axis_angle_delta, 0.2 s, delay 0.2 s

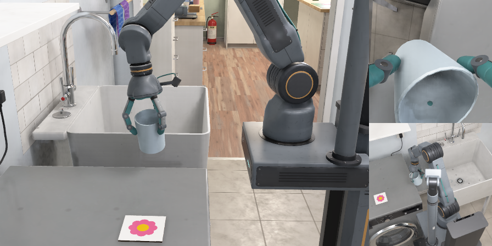R 458 96 121, -13 7 -99, 30 95 3, 72, tips 0 -47 146, 37 21 147, -38 21 146. Camera 329 1230 577, 3 -93 -36, -100 -3 0

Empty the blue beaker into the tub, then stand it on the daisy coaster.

position: -0.5 11.4 -0.3; rotation: 0.97 -0.21 0.08 11.8; gripper: 5.7; thumb: 0.0 1.5 -0.3; index: -1.9 -1.2 -0.4; middle: 1.9 -1.2 -0.5
